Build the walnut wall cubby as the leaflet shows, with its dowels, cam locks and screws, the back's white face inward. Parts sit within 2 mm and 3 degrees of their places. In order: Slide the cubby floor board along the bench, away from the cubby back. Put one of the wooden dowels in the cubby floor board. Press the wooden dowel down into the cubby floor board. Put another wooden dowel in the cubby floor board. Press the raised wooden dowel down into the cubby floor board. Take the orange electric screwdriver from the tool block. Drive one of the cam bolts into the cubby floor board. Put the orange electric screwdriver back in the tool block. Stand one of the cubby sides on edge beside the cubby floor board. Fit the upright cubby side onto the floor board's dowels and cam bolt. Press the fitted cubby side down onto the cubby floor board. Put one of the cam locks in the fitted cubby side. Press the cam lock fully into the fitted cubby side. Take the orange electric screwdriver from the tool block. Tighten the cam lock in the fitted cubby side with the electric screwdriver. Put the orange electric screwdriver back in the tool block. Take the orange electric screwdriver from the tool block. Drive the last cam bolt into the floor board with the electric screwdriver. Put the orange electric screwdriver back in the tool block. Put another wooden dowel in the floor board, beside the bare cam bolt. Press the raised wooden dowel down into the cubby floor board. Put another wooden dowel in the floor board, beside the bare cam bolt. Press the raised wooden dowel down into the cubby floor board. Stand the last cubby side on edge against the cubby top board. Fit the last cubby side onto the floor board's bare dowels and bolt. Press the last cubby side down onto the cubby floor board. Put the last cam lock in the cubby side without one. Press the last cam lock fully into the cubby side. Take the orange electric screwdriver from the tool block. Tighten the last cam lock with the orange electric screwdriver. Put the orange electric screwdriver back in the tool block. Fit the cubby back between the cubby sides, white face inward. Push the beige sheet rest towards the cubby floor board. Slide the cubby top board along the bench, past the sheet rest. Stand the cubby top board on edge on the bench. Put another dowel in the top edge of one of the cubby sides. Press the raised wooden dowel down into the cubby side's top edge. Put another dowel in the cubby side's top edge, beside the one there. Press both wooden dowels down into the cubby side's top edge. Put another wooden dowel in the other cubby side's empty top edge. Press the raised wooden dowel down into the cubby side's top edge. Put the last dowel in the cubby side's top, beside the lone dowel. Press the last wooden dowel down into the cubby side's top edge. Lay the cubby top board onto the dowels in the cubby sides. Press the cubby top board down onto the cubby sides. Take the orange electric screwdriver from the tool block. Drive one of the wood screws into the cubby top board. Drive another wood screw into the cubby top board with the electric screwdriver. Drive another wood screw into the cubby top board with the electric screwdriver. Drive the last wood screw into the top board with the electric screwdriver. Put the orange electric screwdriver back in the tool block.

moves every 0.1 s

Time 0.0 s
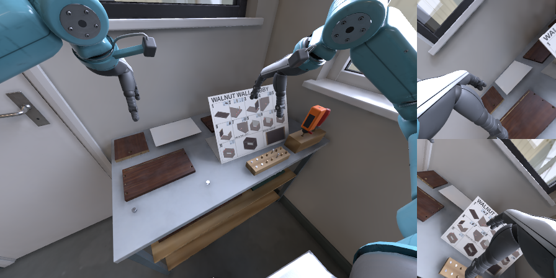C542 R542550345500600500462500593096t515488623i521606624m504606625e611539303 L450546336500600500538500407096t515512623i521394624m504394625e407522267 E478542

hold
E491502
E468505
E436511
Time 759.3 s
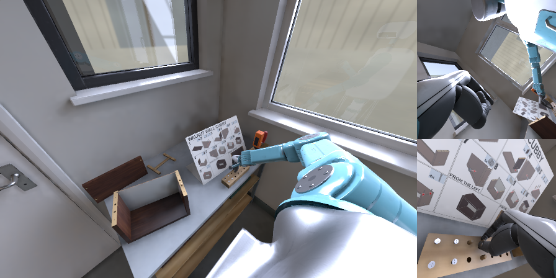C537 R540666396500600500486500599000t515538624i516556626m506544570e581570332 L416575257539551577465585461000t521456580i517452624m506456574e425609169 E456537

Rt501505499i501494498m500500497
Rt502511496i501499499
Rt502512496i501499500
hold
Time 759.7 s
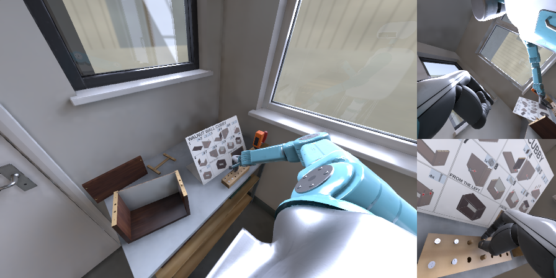C537 R540666396500600500486500599000t515541624i516559626m506544567e581570332 L416575257539551577465585461000t521456580i517452624m506456574e425609169 E456537

Rt501508498i501495499
hold
Rt501508497i501495498
hold
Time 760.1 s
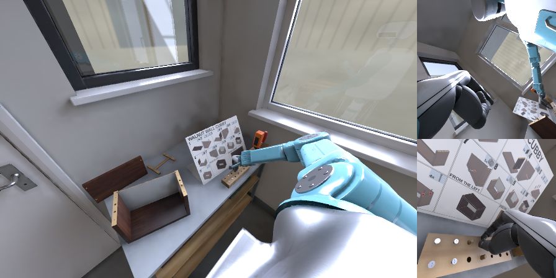C537 R540666396500600500486500599000t515541624i517559627m506544567e581570332 L416575257538551577465585461000t521456580i517452624m506456574e425609169 E456537

hold
hold
hold
R500494501
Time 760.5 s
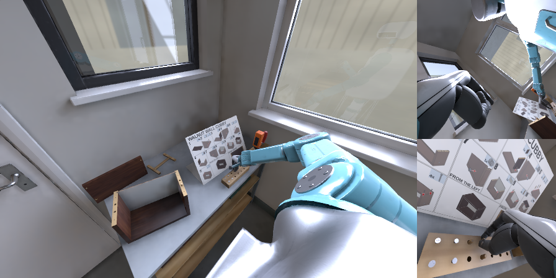C537 R540666396500600500486500599000t516542623i517560626m506544567e581570332 L416575257539551577465585461000t521456580i517452624m506456574e425609169 E456537

R500489501
R500487500
R500488499
R500492500
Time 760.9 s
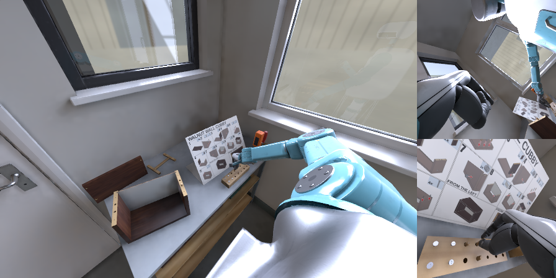C537 R540661396500600500486500599000t516543623i517561627m506544567e583567332 L416575257539551577465585461000t521456580i517452624m506456574e425609169 E456537

hold
hold
hold
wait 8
R499490499500499500500
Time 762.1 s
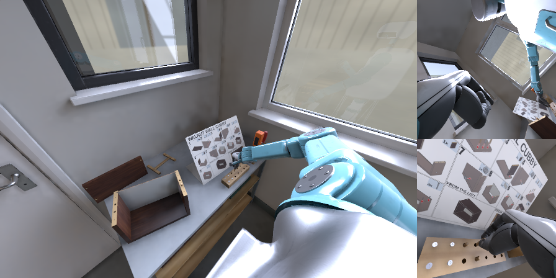C537 R540661396500600500486500599000t516543623i517561627m506544567e583566332 L416575257539551577465585461000t521456580i517452624m506456574e425609169 E456537

R496481498500498500500
R487477492501493501500
R476479485502486502500
R469481480502483502500
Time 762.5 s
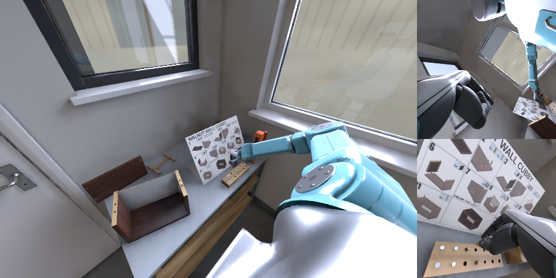C537 R534652393499600501475498597000t516543623i517561627m506544567e586560331 L416575257539551577465585461000t521456580i517452624m506456574e425609169 E456537

R466482479502482502500
R466482479502481503500
R466483479501481503500
R466483479501482502500
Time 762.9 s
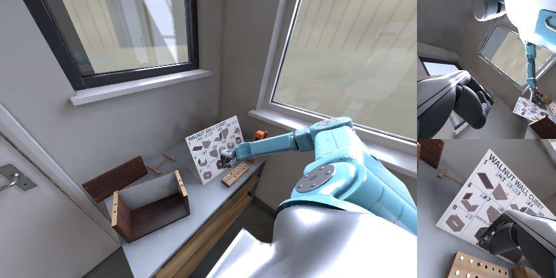C537 R520645384495600503451494587000t516543623i517561627m506544567e587557331 L416575257539551577465585461000t521456580i517452624m506456574e425609169 E456537

R466483479502482502500
R466483480502481503500
R466483480502481503500
R466483479502481503500
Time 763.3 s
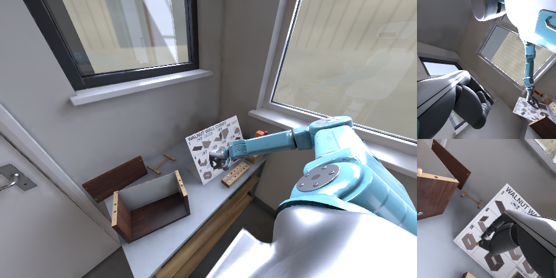C537 R507638376491599504432491572000t516543623i517561627m506544567e586557332 L416575257539551577465585461000t521456580i517452624m506456574e425609169 E456537

R467483479501482502500
R466483479501482502500
R466483479502481503500
R466483479502481503500
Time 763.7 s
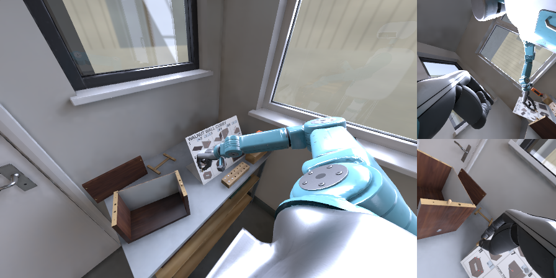C537 R491630366486599504414486548000t516543623i517561627m506544567e583558334 L416575257539551577465585461000t521456580i517452624m506456574e425609169 E456537

R466483480502481502500
R466482480502482502500e484502509
R467483480502482503500
R467483480502482503500
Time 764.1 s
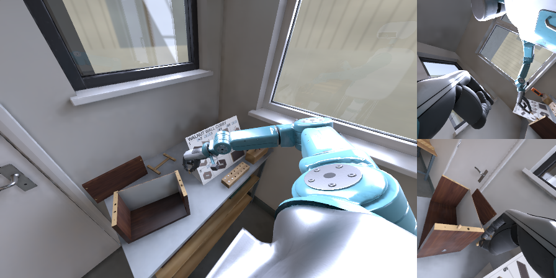C537 R477623357482598503405481523000t516543623i517561627m506544567e577560338 L416575257538551577465585461000t521456580i517452624m506456574e425609169 E456537

R469487481502483502500
R477497486501487501500
R486509492500492501500
R494512496500496501500
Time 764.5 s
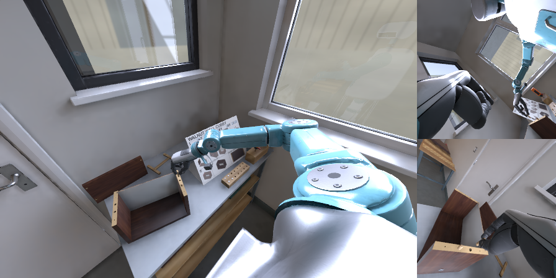C537 R467621351479598500402479504000t516543623i517561627m506544567e569563340 L416575257539551577465585461000t521456580i517452624m506456574e425609169 E456537

R498510499
R500505500
hold
hold
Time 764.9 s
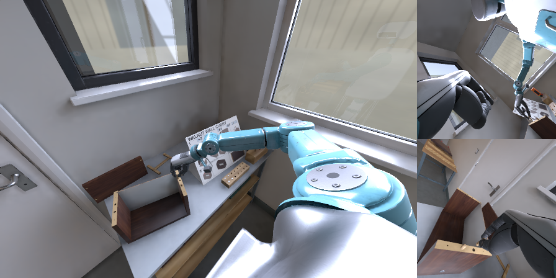C537 R466624351479598500402479503000t516543623i517561627m506544567e569564340 L416575257539551577465585461000t521456580i517452624m506456574e425609169 E456537

hold
hold
R503502500501500501500
R506503501502500502500
R505505501502500502500
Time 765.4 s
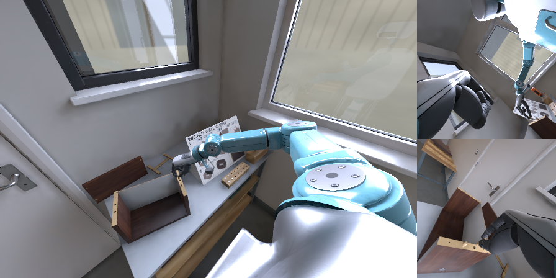C537 R467625351477597502403477503000t516543623i517561627m506544567e570564339 L416575257539551577465585461000t521456580i517452624m506456574e425609169 E456537

R503506501
R501505500
hold
hold
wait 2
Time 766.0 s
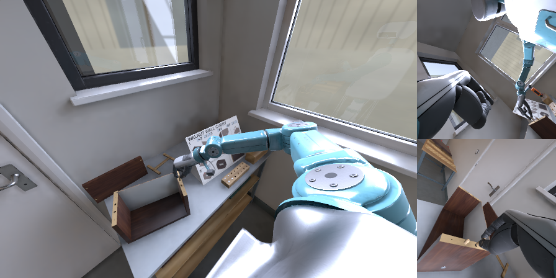C537 R468626351476597503403476503000t516543623i517561627m506544567e570564339 L416575257539551577465585461000t521456580i517452624m506456574e425609169 E456537

R500502500
R500503500
R500503500
R500503500
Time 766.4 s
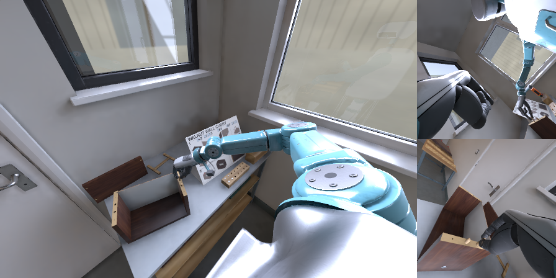C537 R468627351476597502403476503000t516543623i517561627m506544567e570565339 L416575257539551577465585461000t521456580i517452624m506456574e425609169 E456537

R500504500
R500503500
R500502500
hold
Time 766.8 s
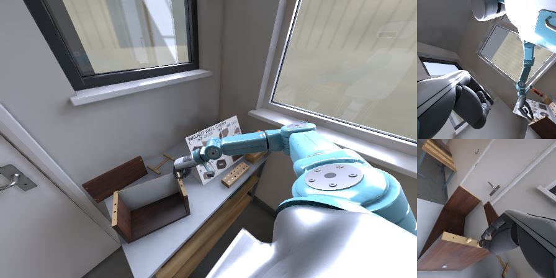C537 R468628351476597503403476503000t515543623i517561627m506544567e570565339 L416575257538551577465585461000t521456580i517452624m506456574e425609169 E456537

hold
hold
hold
Rt501505498i500495499
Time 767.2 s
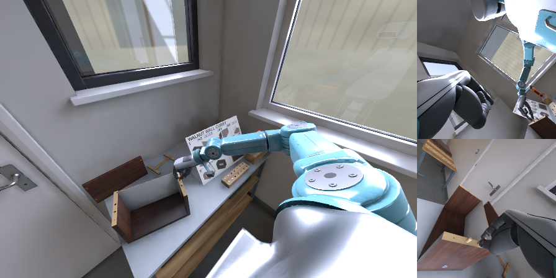C537 R468628351476597503403476503000t515544623i517561627m506544567e570565339 L416575257539551577465585461000t521456580i517452624m506456574e425609169 E456537

Rt500502499i500498499
Rt500499500i500500499
Ri500501500
Rt500498500i500501500
Rt500497500i500502500
Rt500496500i500504500
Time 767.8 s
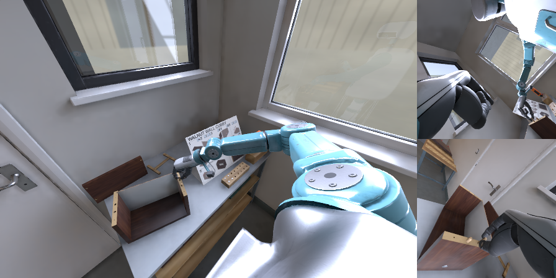C537 R468629351477597503403476503000t515541623i517563626m506544567e570565339 L416575257539551577465585461000t521456580i517452624m506456574e425609169 E456537

hold
Rt500495501i499500500m500500502
Rt500494501i499497499m500499505
Rm500500502
Rt500496501i499498499m500500502
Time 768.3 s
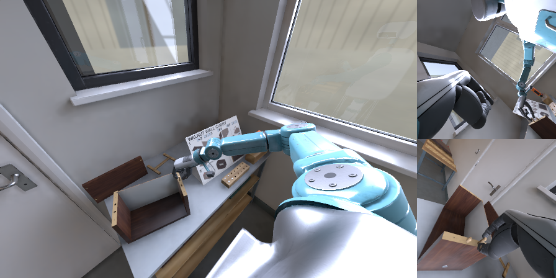C537 R468629351477597503403476503004t515535623i516564626m506543570e570565339 L416575257539551577465585461000t521456580i517452624m506456574e425609169 E456537

Ri499499500m500500502
R500494500m500499503
R500488500i500499500m500500502
R500484500m500500502
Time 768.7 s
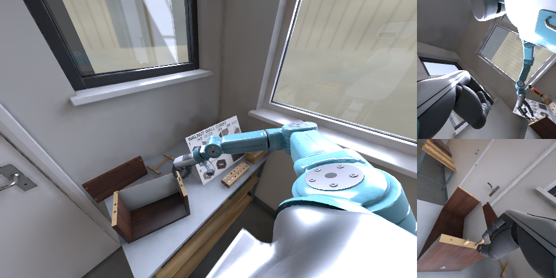C537 R468625351476597503403476503006t515532624i515563626m506543573e570564339 L416575257539551577465585461000t521456580i517452624m506456574e425609169 E456537

R500485500m500501502
R500490500
hold
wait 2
Rt502500500i500502500
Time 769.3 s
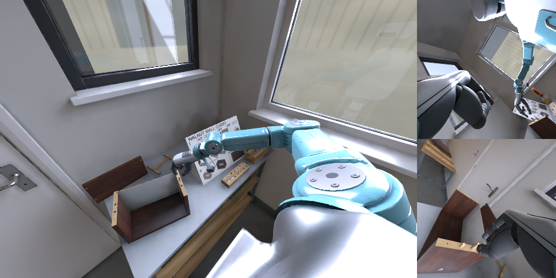C537 R468622351476597503403476503007t515532624i515563626m507544574e571563339 L416575257539551577465585461000t521456580i517452624m506456574e425609169 E456537

Rt523510498i500514501m499499510
Rt543527487i500546495m497519540
Rt547544472i504567481m495568548
Rt526553459i507559474m497599520
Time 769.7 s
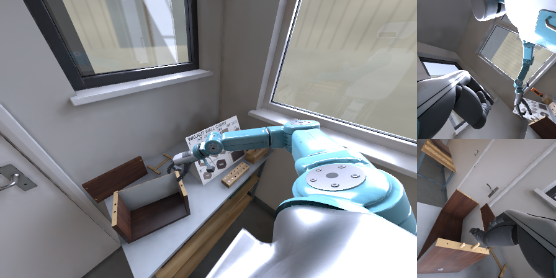C537 R468622351477597503403476503016t558555613i516608622m504564617e571563339 L416575257539551577465585461000t521456580i517452624m506456574e425609169 E456537

Rt500548460i509531480m501588485
Rt488531474i508511490m503547476
Rt491513489i504501499m502513490
Rt496498503i497487511m500488510
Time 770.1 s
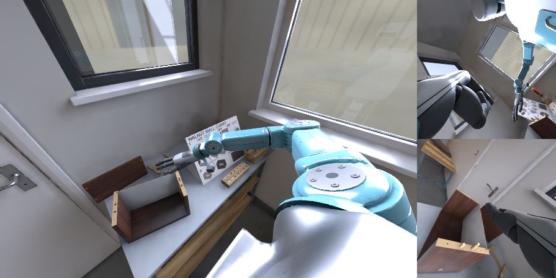C537 R468622351476597503403476503029t560602574i525639602m504651604e571563339 L416575257539551577465585461000t521456580i517452624m506456574e425609169 E456537

Rt496482511i491455525m499442522
Rt487467514i493424522m500405496
Rt475457505i497427510m502414462
Rt470459495i500455499m504454450
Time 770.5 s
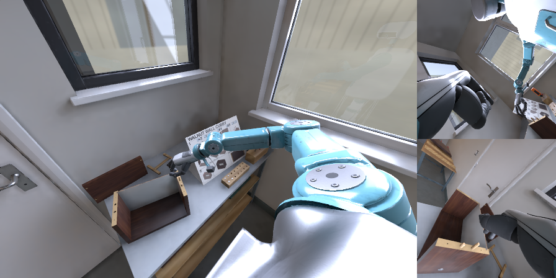C537 R468622351476597503403476503000t544573588i517568629m504556605e571563339 L416575257539551577465585461000t521456580i517452624m506456574e425609169 E456537

Rt479473494i499484497
Rt489487498i500496499
Rt496497499i500496499
Rt498498499i501496499
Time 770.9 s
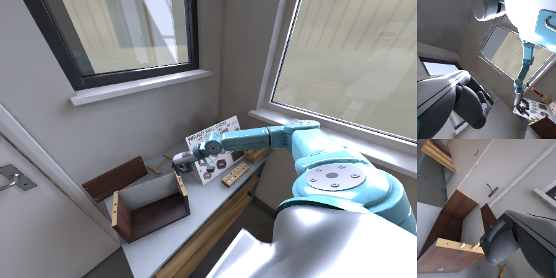C537 R468622351476597503403476503000t524546582i517551626m506544575e571563339 L416575257539551577465585461000t521456580i517452624m506456574e425609169 E456537

R501500501497499501500i500497499
R502501502495499502500
R502501503494499503500t499500499
R501502502495499503500t499500499
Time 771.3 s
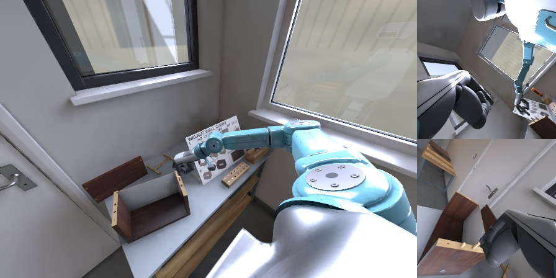C537 R469622351474597497403474503000t522544581i517548624m506544574e572563339 L416575257538551577465585461000t521456580i517452624m506456574e425609169 E456537

R501505502496499502500t499500499
R500507500
hold
hold
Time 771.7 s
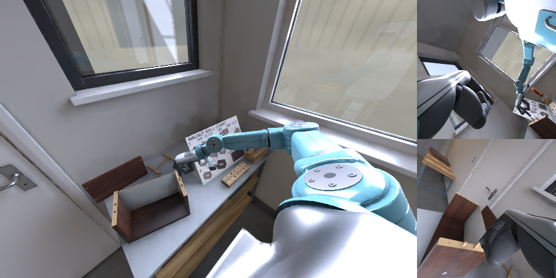C537 R469624352472596493404473503000t521544580i517547624m506544574e571564339 L416575257539551577465585461000t521456580i517452624m506456574e425609169 E456537

hold
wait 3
R498501501
R495502501
R495504501
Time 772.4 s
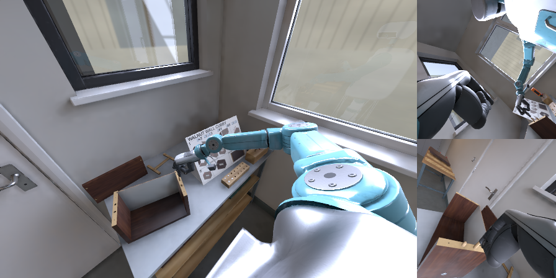C537 R468624352472596493404473503000t521544580i517547624m506544574e570565339 L416575257538551577465585461000t521456580i517452624m506456574e425609169 E456537

R498507501
R500509500e497500501
R501511499e497501501
R501513500
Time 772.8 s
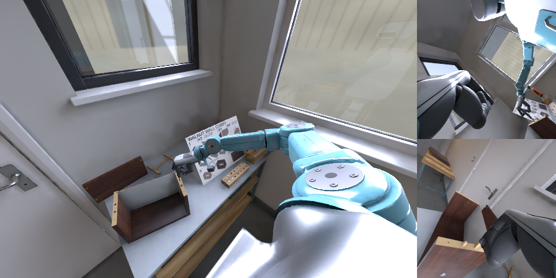C537 R467626352472596493404472503000t521544580i517546624m506544574e569565340 L415575257538551577465585461000t521456580i517452624m506456574e425609169 E456537

R501516499
R502518499i500503501
R502520499
R502523499i499504501
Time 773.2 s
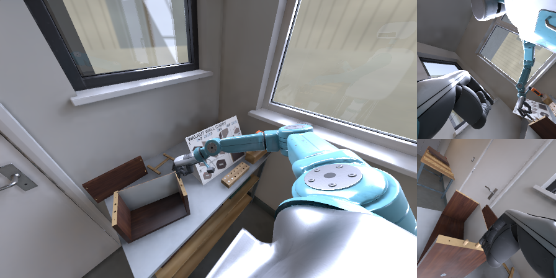C537 R466628353471595494404471503000t521544580i518545624m506544574e568567340 L415575257538551577465585461000t521456580i517452624m506456574e425609169 E456537

R503525499
R503527498
R503528498i499505502
R504527498
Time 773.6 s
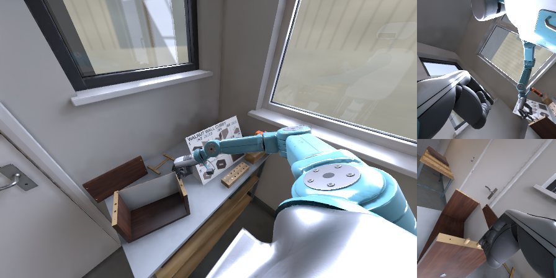C537 R466630353470595494405470503000t521543580i518543623m506544574e567568340 L415575258538551577465585461000t521456580i517452624m506456574e425609170 E456537

hold
Ri499508503
Ri498509503
Ri498510503
Ri498510503
Ri498512503
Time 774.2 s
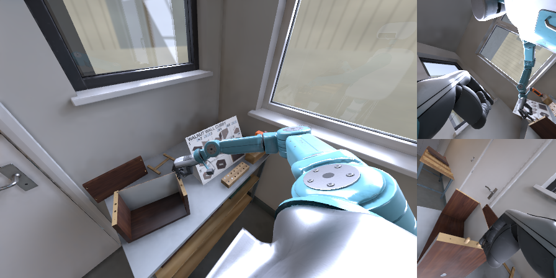C537 R466630353470595494405470503000t521544580i518545623m506544574e567568340 L415575258538551577465585461000t521456580i517452624m506456574e425609170 E456537

Ri498510503
Ri498510503
Ri498511503
Ri498513504
hold
Ri498513504
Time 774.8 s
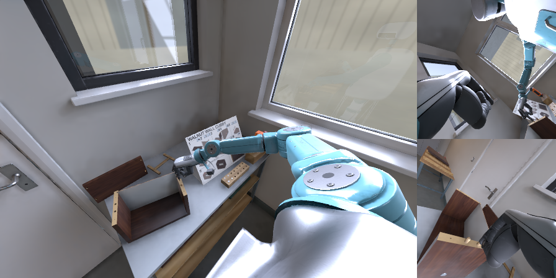C537 R466630353470595494405470503000t521544580i518546624m506544574e568568340 L415575258538551577464585461000t521456580i517452624m506456574e425609170 E456537

R503524498i498513504
R503517498
R503508498
R502497498i497513503
